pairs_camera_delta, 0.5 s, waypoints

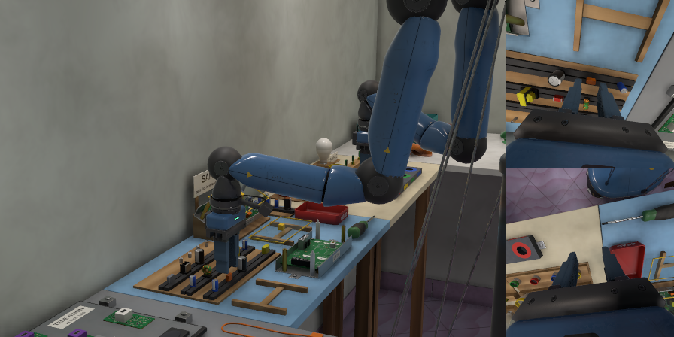R 326 12 2128, 1 97 24, -42 22 -88, 45. L -55 207 1639, 1 97 25, -44 23 -87, 32. Base. Camera 650, -1 -97 -24

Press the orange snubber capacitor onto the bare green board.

R: position x=+0 y=+0 z=+0 | L: position x=-1 y=+19 z=+3 | base forward=+0 left=+0 turn_left=+0.0
